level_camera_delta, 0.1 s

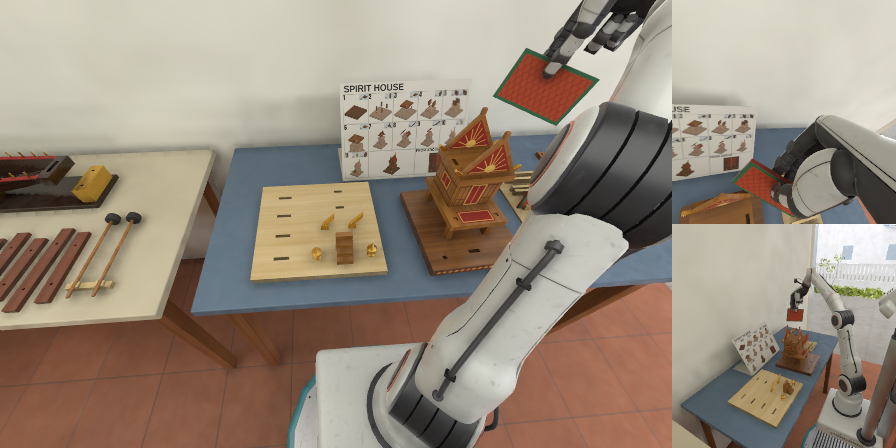R 436 221 589, -25 97 -2, 50 15 85, 2, tips 21 53 177, 34 76 179, 8 78 178, -15 60 80, -31 59 73. Base. Head -4 51. Camera 615, 0 78 63, 100 0 0

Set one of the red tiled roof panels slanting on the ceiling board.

R460457488500517505498t502515495i498491496m500494497r500500500l501500500 B500500500
